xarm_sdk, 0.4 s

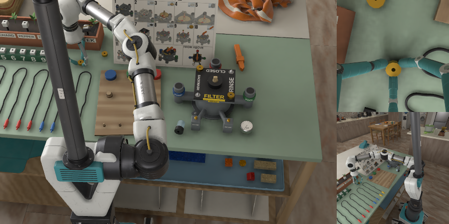R 688 143 16, 1 0 -100, -97 25 -1, 21, tips 0 -16 199, 15 9 199, -15 10 199. Base. Camera -538 -305 1411, 57 4 -82, 4 -100 -2
arm.set_servo_cartesian([688.2, 143.4, 15.7, -179.7, 0.1, -104.7])
arm.set_gripper_position(103)
arm.move_thumb(0.0, -16.0, 199.4)
arm.move_index(14.8, 8.5, 199.3)
arm.move_middle(-15.2, 9.5, 199.5)
base.move(0.0, 0.0, 0.0)

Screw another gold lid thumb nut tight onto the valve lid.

arm.set_servo_cartesian([688.2, 143.3, 33.3, -179.7, 0.1, -104.7])
arm.set_gripper_position(21)
arm.move_thumb(0.0, -3.0, 195.4)
arm.move_index(-1.2, -0.5, 193.3)
arm.move_middle(0.8, -0.5, 193.5)
